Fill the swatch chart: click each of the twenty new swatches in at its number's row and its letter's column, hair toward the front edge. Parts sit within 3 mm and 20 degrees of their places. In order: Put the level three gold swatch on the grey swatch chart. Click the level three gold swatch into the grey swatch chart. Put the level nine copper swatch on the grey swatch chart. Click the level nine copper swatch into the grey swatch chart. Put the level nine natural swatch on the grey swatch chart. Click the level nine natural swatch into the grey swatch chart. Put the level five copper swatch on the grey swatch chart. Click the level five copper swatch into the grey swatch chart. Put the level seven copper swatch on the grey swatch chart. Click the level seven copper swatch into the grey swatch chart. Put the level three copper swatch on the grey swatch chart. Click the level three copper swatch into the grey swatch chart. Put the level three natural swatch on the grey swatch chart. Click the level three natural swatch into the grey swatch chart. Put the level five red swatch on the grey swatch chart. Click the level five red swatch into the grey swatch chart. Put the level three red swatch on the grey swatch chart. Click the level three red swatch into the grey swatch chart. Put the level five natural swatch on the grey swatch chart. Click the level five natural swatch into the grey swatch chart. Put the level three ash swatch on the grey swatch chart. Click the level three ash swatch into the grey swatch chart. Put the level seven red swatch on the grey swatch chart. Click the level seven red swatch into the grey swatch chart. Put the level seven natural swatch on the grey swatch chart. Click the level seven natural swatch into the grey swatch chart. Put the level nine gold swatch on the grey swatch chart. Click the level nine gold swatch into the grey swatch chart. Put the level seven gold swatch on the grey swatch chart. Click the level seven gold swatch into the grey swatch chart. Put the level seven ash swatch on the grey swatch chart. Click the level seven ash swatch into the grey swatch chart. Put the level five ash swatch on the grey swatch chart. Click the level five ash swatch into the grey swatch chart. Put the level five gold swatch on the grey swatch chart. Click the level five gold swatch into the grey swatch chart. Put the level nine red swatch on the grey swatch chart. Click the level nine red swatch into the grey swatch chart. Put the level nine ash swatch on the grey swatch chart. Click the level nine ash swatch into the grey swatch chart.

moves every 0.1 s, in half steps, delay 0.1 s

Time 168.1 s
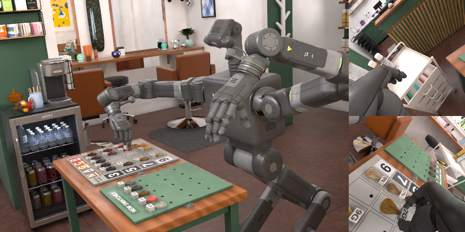C514 R432627632500600500553500415010t515529624i516562626m507545563r490543556l478542551e457584716 L523568471500600500584500554096t515512623i521394624m504394625r487393622l472396602e614548502

R489518519
hold
R500500500t503518495
hold
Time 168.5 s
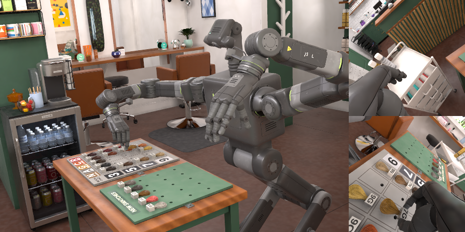C514 R430630636500600500553500415010t515529624i516562626m507545563r490543556l478542551e458584717 L523568471500600500584500554096t515512623i521394624m504394625r487393622l472396602e614548502

hold
hold
hold
R501500498
hold
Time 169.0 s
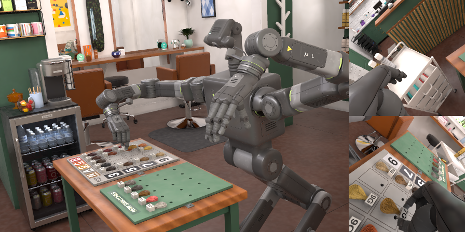C514 R430630636500600500553500415010t516529624i516562626m507545563r490543556l478542551e458584717 L523568471500600500584500554096t515512623i521394624m504394625r487393622l472396602e614548502

hold
R500498500
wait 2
R500506504
R501514507
R502518505
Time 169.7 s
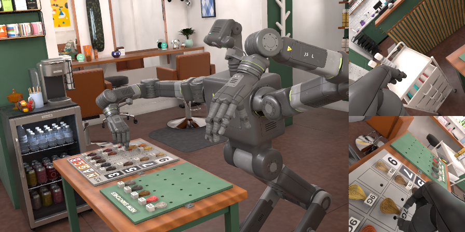C514 R430631636500600500553500415010t516529624i516562626m507545563r490543556l478542551e458584717 L523568471500600500584500554096t515512623i521394624m504394625r487393622l472396602e614548502

R501516503
R500514500
R500512500
R500510500
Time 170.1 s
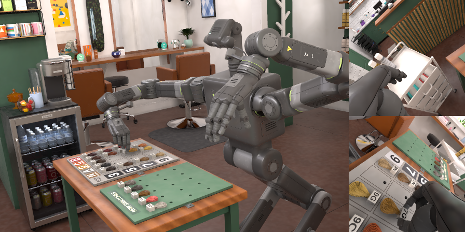C514 R430634637500600500553500415010t516529624i516562626m507545563r490543556l478542551e458585717 L523568471500600500584500554096t515512623i521394624m504394625r487393622l472396602e614548502

R500508500
R500504500
hold
hold
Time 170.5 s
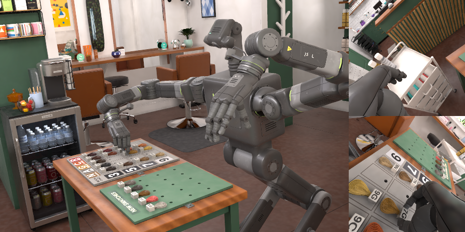C514 R430636637500600500553500415010t516529624i516562626m507545563r490543556l478542551e458585717 L523568471500600500584500554096t515512623i521394624m504394625r487393622l472396602e614548502

R500500500t502514496i502486495
Rt500505499i500495499
Rt500499500i500501500
Rt500499500i500501500
Rt500498500i500502500
R500496500t500498500i500502500
R500488500496500498500t500494500i500507500m500499502r500499501l500499501
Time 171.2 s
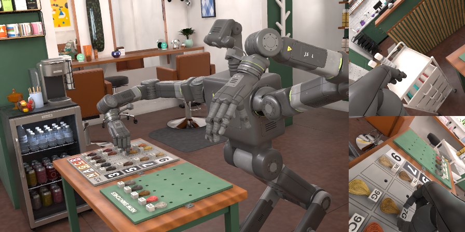C514 R430636637500600500553500415013t516527625i516565626m507545563r490543556l478542551e458585717 L523568471500600500584500554096t515512623i521394624m504394625r487393622l472396602e614548502

R501478498493500497500t500494500m500499505r500499502
R506474492489500495500t500497500m500498507r500498506l501498505
R511476481490500493500m499499507r500499504l501499504
R511488476492500494500m499500506l501499506
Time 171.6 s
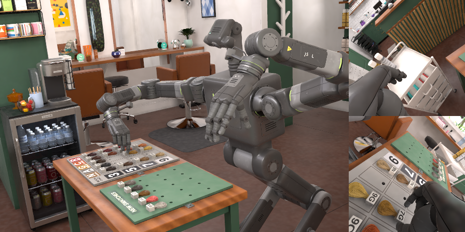C514 R431632635503600495553494416021t515522625i516571626m507543568r490541560l478540554e458585718 L523568471500600500584500554096t515512623i521394624m504394625r487393622l472396602e614548502

R511498476494500495500r500498503l500499504
R507510484i499500499r500498503l500499504
R503518493m500500502r500499503l500500502
R503526499r500500502
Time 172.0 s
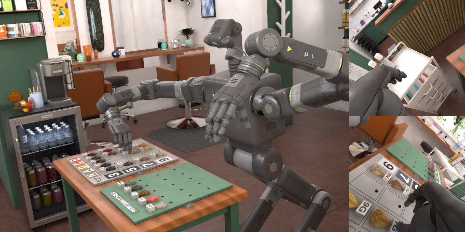C514 R433632631506599491553490416021t516522624i515572626m506544573r490539563l478539559e457586717 L523568471500600500584500554096t515512623i521394624m504394625r487393622l472396602e614548502

R502536501t499500500
R502536501r500501502
hold
Rt499500501
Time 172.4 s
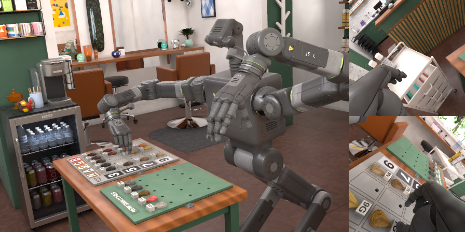C514 R433633631504600492553491415020t515522624i515572625m506543574r490540565l478539559e457586716 L524568471500600500584500554096t515512623i521394624m504394625r487393622l472396602e614548502

hold
hold
R500508500
R501484498
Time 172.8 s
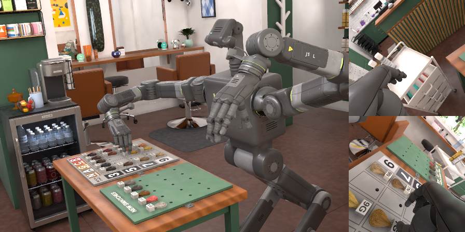C514 R433633631504600493553492415020t515523624i515572625m506543574r490540566l478539559e457586716 L523569471500600500584500554096t515512623i521394624m504394625r487393622l472396602e614548502

R500470491t499499501
R501466483
R504476458499500502500t501500500e477494472
R505484430501500503500e464496453
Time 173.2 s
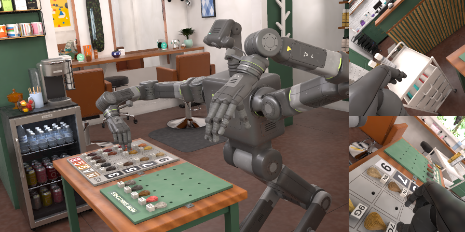C514 R433628628506600492553490416021t514522625i515572625m506543574r490540566l478539559e455586714 L523568471500600500584500554096t515512623i521394624m504394625r487393622l472396602e614548502

R506492400504500502500
R505498382504500502500
R506500375503500503500
R506498375503500503500e454504393
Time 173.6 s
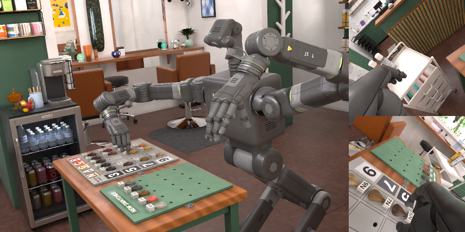C514 R434627608504600494553493416020t515522625i515572625m506543574r490540566l478539559e445587697 L523568471500600500584500554096t515512623i521394624m504394625r487393622l472396602e614548502

R506498375503502503500e459496387
R506498375503502503500e467494384
R508498376503500503500e477494382
R509498379503500503500e486492380
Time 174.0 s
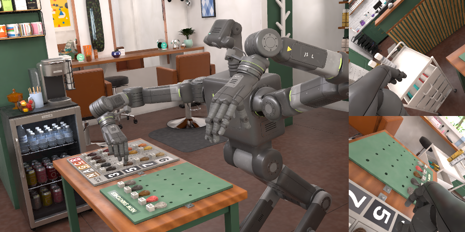C514 R435627583502600497553496415020t515522625i515572625m506543574r490540566l478539559e438586673 L523569471500600500584500554096t515512623i521394624m504394625r487393622l472396602e614549502

R507500391503500503500
R506502408503500503500
R503508435
R502512457
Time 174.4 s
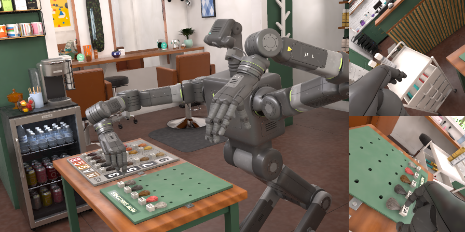C514 R436628561501600500553500415020t515522625i515572625m506543574r490540566l478539559e438585654 L523569471500600500584500554096t515512623i521394624m504394625r487393622l472396602e614548502

R499510482
R500502496
hold
hold
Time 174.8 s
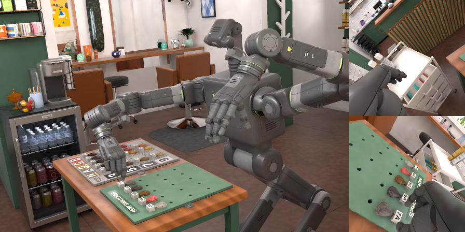C514 R436629557500600500553500415020t515522625i515572625m506543574r490540566l478539559e438586651 L523569471500600500584500554096t515512623i521394624m504394625r487393622l472396602e614548502

hold
hold
hold
R501498507
hold
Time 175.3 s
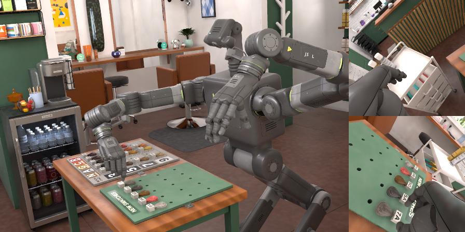C514 R436629557500600500553500415020t515522625i515572625m506543574r490540566l478539559e438586651 L523569471500600500584500554096t515512623i521394624m504394625r487393622l472396602e614548502

R500498504
hold
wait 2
R501514503
R501528503t500503500i500498500
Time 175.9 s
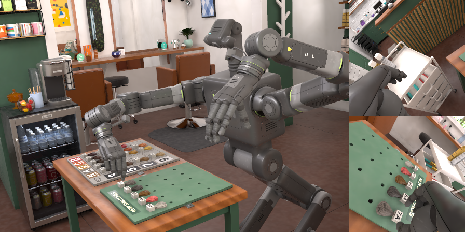C514 R436629558500600500553500415020t515522625i515572625m506543574r490540566l478539559e438587651 L523569471500600500584500554096t515512623i521394624m504394625r487393622l472396602e614548502

R501534503t500506500i500496500
R499526502
R501516503t500505500i500496500
R501508503t500505500i500496500
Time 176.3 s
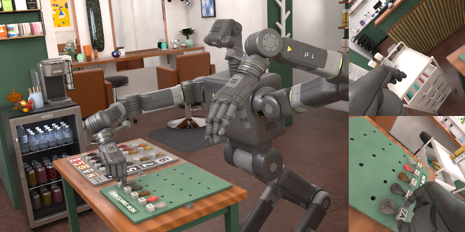C514 R436636558500600500553500415014t515527625i515569625m506543574r490540566l478539559e439590651 L523569471500600500584500554096t515512623i521394624m504394625r487393622l472396602e614548502

Ri500496500
Rt500504500i500496500
R501496503t500503499i500497499
R499494502t500510497i501491497m500500497r500500498l500500498
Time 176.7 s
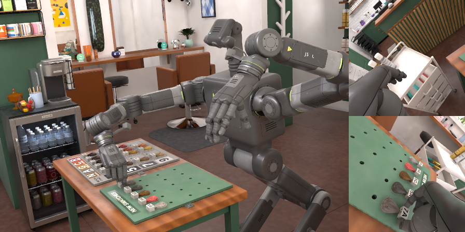C514 R436636558500600500553500415010t515530625i515566626m506543574r490540566l478539559e439590651 L523569471500600500584500554096t515512623i521394624m504394625r487393622l472396602e614548502

R499490502t501516494i502485495r500500497l501500497
R499484502t501516494i502484495m500500497
R501472503t501516495m500500497r500500497l501501498e497480501
R501462507i503484495m500500497r500500497l501500498
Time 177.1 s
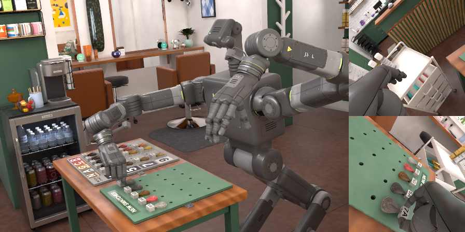C514 R436634557500600500553500415008t515532624i515565625m506544571r490540563l479540556e438588651 L523569471500600500584500554096t515512623i521394624m504394625r487393622l472396602e614548502

R502458534m500500497l500500498
R503458567m500500497r500500497l500500498
R501470608
R502484637m500500497r500501497l500501498e504494627
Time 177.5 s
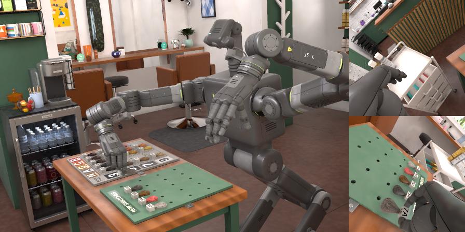C514 R436626569500600500553500415008t515532624i516565625m506544567r490540560l479540554e437585663 L523569471500600500584500554096t515512623i521394624m504394625r487393622l472396602e614548502

R502496650e515494641
R504498651t502515495m500500497r500501498l500501498
R505500649
R503500648m500501498r499501498
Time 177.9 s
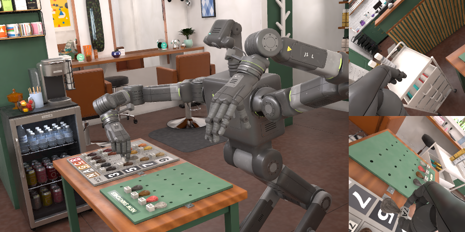C514 R437626599500600499553499415008t515532624i516565625m506544564r490541557l478541552e442585691 L523569471500600500584500554096t515512623i521394624m504394625r487393622l472396602e614549502

R503504635503500499500
R503506614
R502516582
R501522551
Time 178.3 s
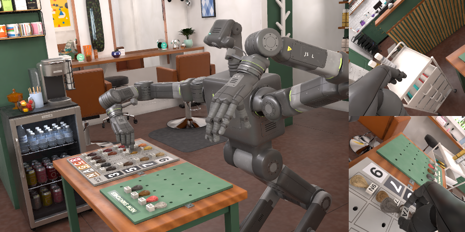C514 R437627622500600500553500415008t516532624i516565625m506545563r490542556l478541552e452585710 L523568471500600500584500554096t515512623i521394624m504394625r487393622l472396602e614549502

R501518522
hold
R499500502
hold
hold
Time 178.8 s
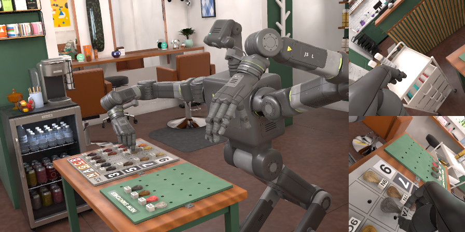C514 R437630625500600500553500415008t516532624i516565625m506545563r490542556l478541552e454585713 L523568471500600500584500554096t515512623i521394624m504394625r487393622l472396602e614549502

hold
hold
R499500497
hold
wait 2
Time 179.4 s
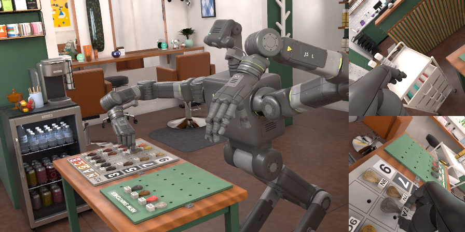C514 R437630624500600500553500415008t516532624i516565625m506545563r490542556l478541552e454585712 L523568471500600500584500554096t515512623i521394624m504394625r487393622l472396602e614549502

R501506507
R501514512
R500518509
R500516504
R500512500
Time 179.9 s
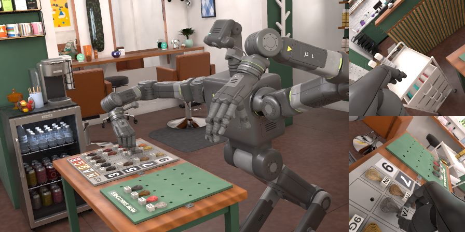C514 R437633626500600500553500415008t516532624i516565625m506545563r490542556l478541552e455586713 L523568471500600500584500554096t515512623i521394624m504394625r487393622l472396602e614549502

R500512500
R500510500
R499508502
R499504502
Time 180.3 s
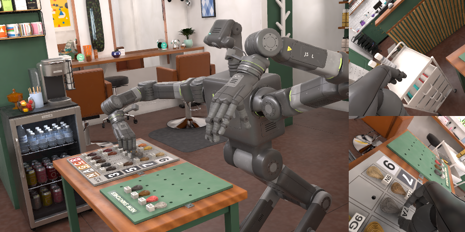C514 R437635626500600500553500415008t516532624i516565625m506545563r490542556l478541552e455586713 L523568471500600500584500554096t515512623i521394624m504394625r487393622l472396602e614549502

hold
hold
hold
R502500501t501508498i501492498
Rt500501500i500499500
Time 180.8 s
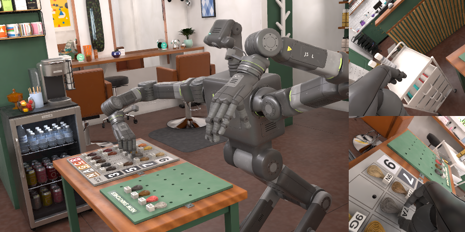C514 R437636626500600500553500415008t516532624i516566625m506545563r490542556l478541552e455586713 L523568471500600500584500554096t515512623i521394624m504394625r487393622l472396602e614549502

Rt500499500i500501500
Rt500498500i500502500
Rt500498500i500502500
R500494500t500498500i500502500
R501486498496500498500t500497500i500503500
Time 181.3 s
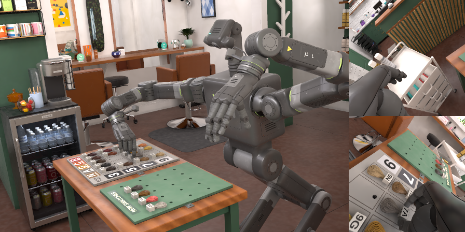C514 R437636626500600500553500415013t515529624i516569625m506545563r490542556l478541552e455586713 L523568471500600500584500554096t515512623i521394624m504394625r487393622l472396602e614549502

R501478494493500497500t500494500m500499505r500499504l500499502
R506476487489500495500m500500506l500498506e500492500
R510478478490500493500t500496500m500500506r500499507
R513486475492500494500m500500506l500499503
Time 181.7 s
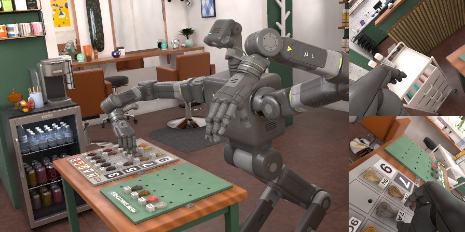C514 R438632623503600494553493415019t515523624i516571625m506544569r490541561l478539556e454585713 L523568471500600500584500554096t515512623i521394624m504394625r487393622l472396602e614548502

R511498476494500495500t500499500i499500500m500499505r500500504l501500502
R507510484m500500502l501500502
R503520493498500499500m500500502r500500502
R501526498
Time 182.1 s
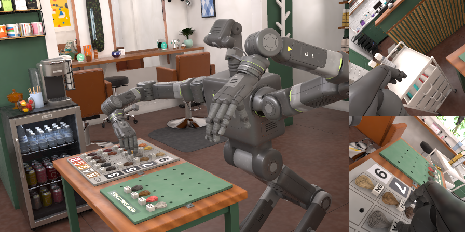C514 R440632619505599491553490416020t515522624i515571625m506544572r490541565l479539559e453586712 L523568471500600500584500554096t515512623i521394624m504394625r487393622l472396602e614548502

R502534501l500500501
R502534501
R502534501
hold
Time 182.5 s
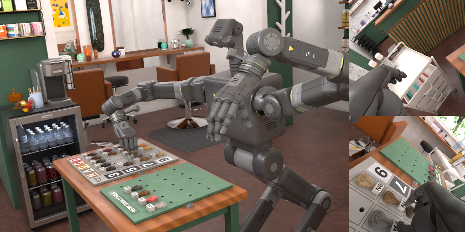C514 R440633619503600492552491415019t515523623i515571625m506543574r490540566l478539560e453587712 L524568471500600500584500554096t515512623i521394624m504394625r487393622l472396602e614548502

Rt500499502
hold
R502518501t499498502
R502494501t499498502
